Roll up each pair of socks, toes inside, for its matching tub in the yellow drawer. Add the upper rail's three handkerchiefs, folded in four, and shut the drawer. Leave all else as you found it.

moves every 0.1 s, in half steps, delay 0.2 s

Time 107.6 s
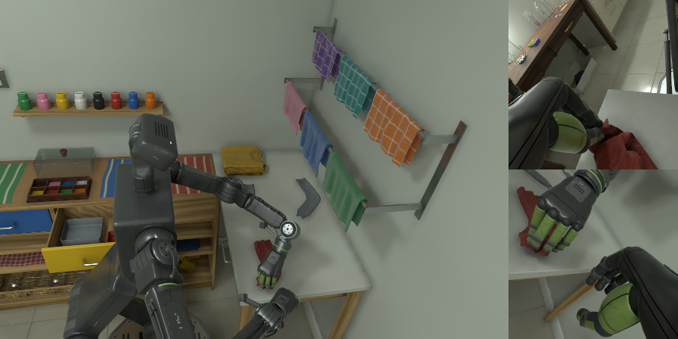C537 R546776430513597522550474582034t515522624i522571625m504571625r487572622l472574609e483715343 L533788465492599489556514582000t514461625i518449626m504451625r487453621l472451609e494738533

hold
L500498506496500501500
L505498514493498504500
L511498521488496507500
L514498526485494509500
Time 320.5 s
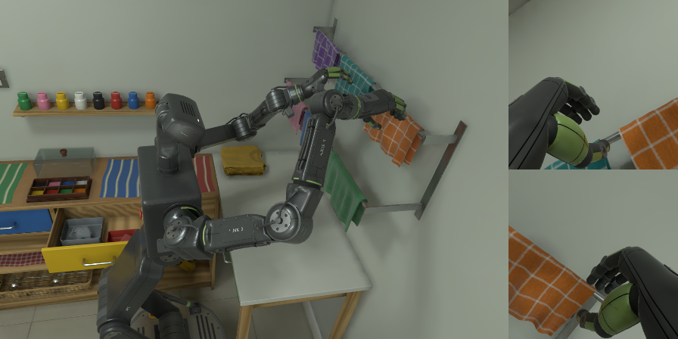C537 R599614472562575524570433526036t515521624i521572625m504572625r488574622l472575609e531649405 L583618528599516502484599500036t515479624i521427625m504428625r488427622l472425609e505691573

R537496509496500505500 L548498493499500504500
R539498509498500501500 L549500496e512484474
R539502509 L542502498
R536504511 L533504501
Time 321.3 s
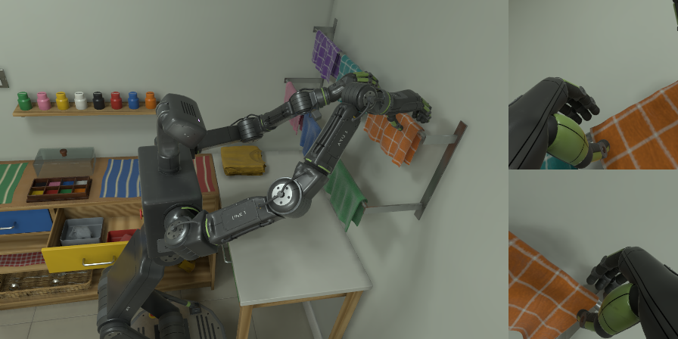C537 R615615475555581520576441528036t515521624i521572625m504572625r488574622l472575609e532645422 L603619525598521502479598499036t515479624i521427625m504428625r488427622l472425609e510686562

R496498501500500500500
hold
R496498501
hold
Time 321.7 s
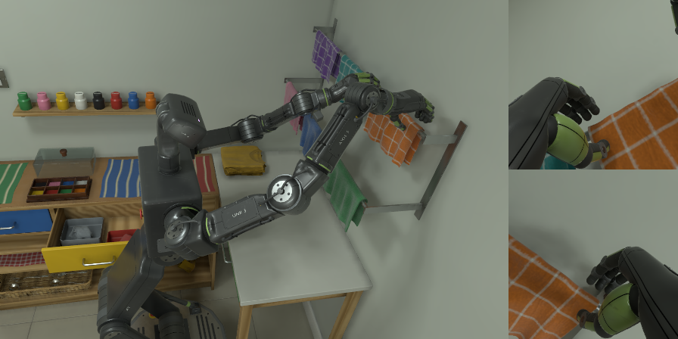C537 R617615475555581520576441528036t515521624i521572625m504572625r488574622l472575609e532645424 L604619525598521502479598499036t515479624i521427625m504428625r488427622l472425609e510686562

hold
L496496501
R494496500
hold
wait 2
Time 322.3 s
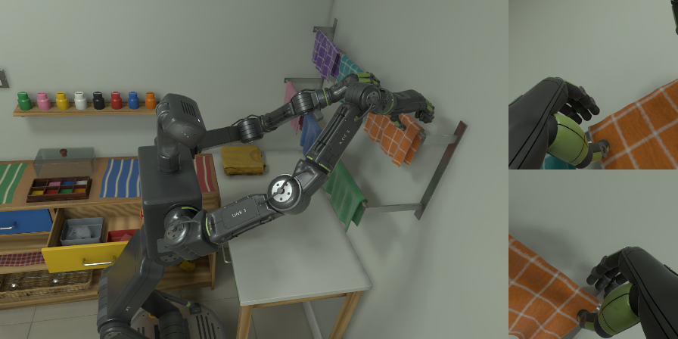C537 R617615475555581520576441528036t515521624i521572625m504572625r488574622l472575609e531645424 L604619525598521502479598499036t515479624i521427625m504428625r488427622l472425609e510686562

R498500501501500498500i500501500r500497500l501498500 Lr500503500l500502500
R498502501502500492500t500504500i500499500m500499500 L499498502502500494500t500496500i500502500m500502500
R499506502506500485500t500502500i500498500m500498500 L503500503501498488500t500498500
R502510501506500485500t500504500m500499500l500499500 L506502502501498488500t500496500r500501500l500502500
R504510501503500488500t500501500i500501500l500499500 L507500498500500492500t499500500
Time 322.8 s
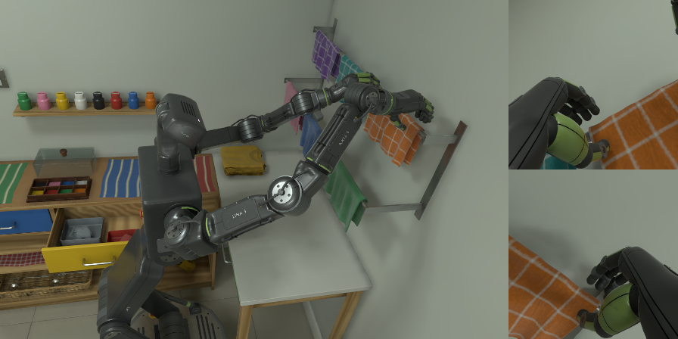C537 R617615475557579521574439528036t515522624i521572625m504572625r488571622l473573609e532646422 L604619525598519502481598500035t515478624i521428625m504428625r488429622l472426609e510687562

R501508502502500492500t500505499i500498500m500499500r500499500 L506498500500500494500t500496499i500502499m500502499
R501508504504500495500t500501500i499500500m499500500e503506488 L505498504500500494500t500499500i500501500m500501500
R501506504t500504500i500497500m500499500e502504494 L505498504t501496500i500502500m500501500r500505500l500505500
R501504504501500498500t500498500i500501500m500501500 L506498502501500498500t500497500
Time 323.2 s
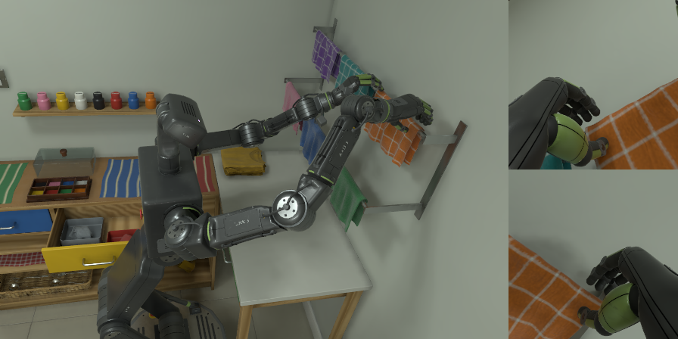C537 R618617476564573523569432525031t515525624i521571625m504571625r488570622l473572609e535651416 L606619525599512503488599500030t515475624i521430625m504430625r488430622l472428609e511690560

R503506505t500497500i500499500m500499500 L506500502t500502500i500500501r500499500l500499500
R505506504 L506500502i500499500
R501504502 L504500501
R498500501
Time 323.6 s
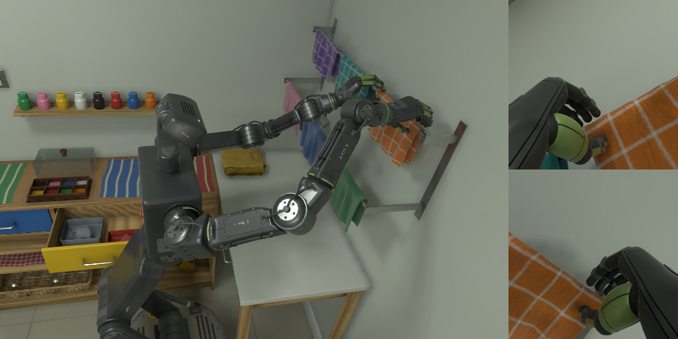C537 R620619476565572524568430525030t515526624i521570625m504571625r488570622l473572609e535652414 L609620526599511503489599500026t515472624i521431625m504431625r488433622l472432609e512690558

R496498501
hold
hold
hold
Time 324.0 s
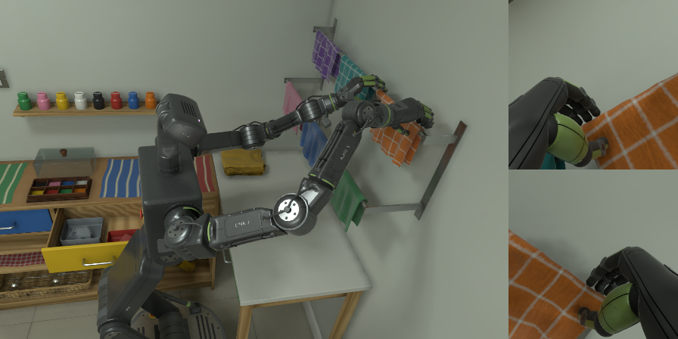C537 R621620476565572524568431525030t515524624i521569625m504570625r488570622l473572609e536652415 L610620525599511503489599500030t515475624i521430625m504431625r488430622l472429609e512690557

hold
Rt500504500i500496500m500496500r500494500l500495500 Lt500496500i500504500m500505500r500506500l500505500
hold
Ri500496500m500495500r500494500l500495500 Li500504500m500505500r500506500l500505500
